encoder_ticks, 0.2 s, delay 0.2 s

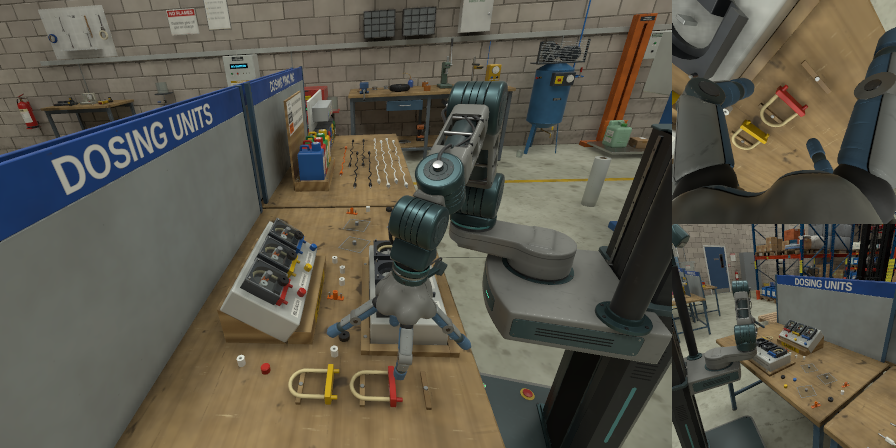R joints 16 -90 24 100 9 54 -35, 363 335 110, 9 1 -100, -20 98 -1, 104, tips 0 -62 158, 124 0 139, 0 62 158, -124 0 139. Torso joints 580. Base. Camera 318 803 612, 27 -84 -46, -96 -28 -5
2231,1022,2316,3184,2145,2666,1653,104,0,-62,158,124,0,139,0,62,158,-124,0,139,580,0,0,2048

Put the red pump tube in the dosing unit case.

2228,1025,2409,3157,2125,2595,1675,105,0,-62,158,124,0,138,0,62,158,-124,0,138,579,0,0,2048
